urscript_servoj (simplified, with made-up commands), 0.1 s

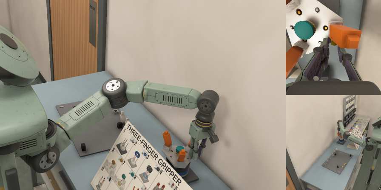R joints -15 111 89 70 70 98 38, 783 -221 133, 0 0 -100, 100 -6 0, 20. Torso joints 615. Base. Camera -15 -936 1014, 49 70 -52, 84 -53 9
servoj([-0.2705, 1.9455, 1.5514, 1.2229, 1.2226, 1.7115, 0.6546])
rq_move(211)
set_torso([0.615])
set_base([0.000, 0.000, 0.0000])

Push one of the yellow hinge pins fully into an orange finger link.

servoj([-0.2784, 1.9493, 1.5461, 1.2539, 1.2181, 1.7061, 0.6309])
rq_move(210)
set_base([0.000, 0.000, 0.0002])
